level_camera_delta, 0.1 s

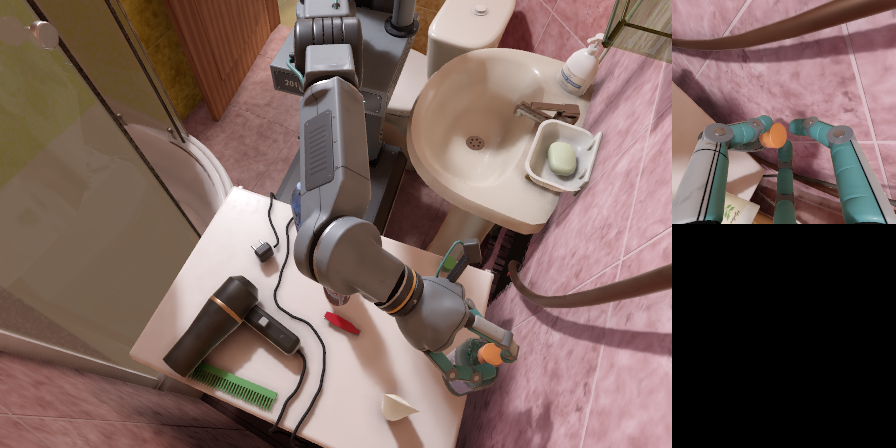R 194 526 93, 79 50 -35, -12 -44 -89, 24, tips 0 -24 147, 13 8 145, -17 12 146. Camera 741, -2 88 48, 100 2 0

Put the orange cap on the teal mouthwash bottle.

R500502500500500500489t500533479i467481470m537475467
